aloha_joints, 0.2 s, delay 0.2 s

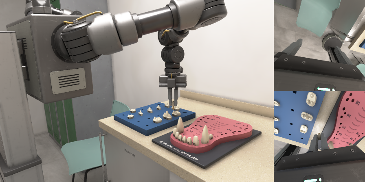R joints 108 38 -116 119 -70 5 -42, 462 -262 127, 0 0 -100, 52 -85 0, 11. L joints -23 130 19 118 -63 27 140, 414 457 268, 0 0 -100, 0 -100 0, 110. Torso joints 811. Base. Camera -233 -853 400, 62 75 -23, 76 -65 -5
[-0.396, 2.272, 0.331, 2.062, -1.102, 0.479, 2.436, 1.00, 1.883, 0.657, -2.021, 2.080, -1.230, 0.089, -0.738, 0.10, 0.811, 0.000, 0.000, 0.000]

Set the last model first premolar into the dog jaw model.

[-0.396, 2.273, 0.331, 2.062, -1.102, 0.479, 2.436, 1.00, 1.868, 0.792, -2.039, 2.114, -1.247, 0.045, -0.540, 0.00, 0.811, 0.000, 0.000, 0.000]
